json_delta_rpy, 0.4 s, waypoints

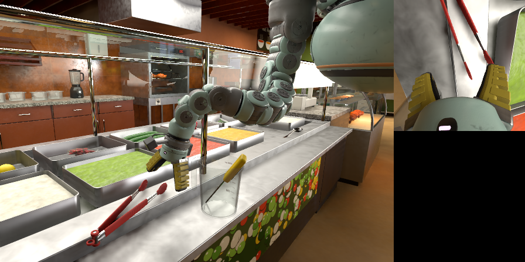R 403 368 923, 22 19 -96, 97 7 24, 78. Camera -64 775 1193, 64 -73 -22, -75 -66 1

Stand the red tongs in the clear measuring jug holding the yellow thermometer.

{"arm": {"position": {"x": 32.1, "y": 59.0, "z": -35.6}, "rotation": {"roll": -3.7, "pitch": -0.9, "yaw": 16.8}, "grip": 0.85}}
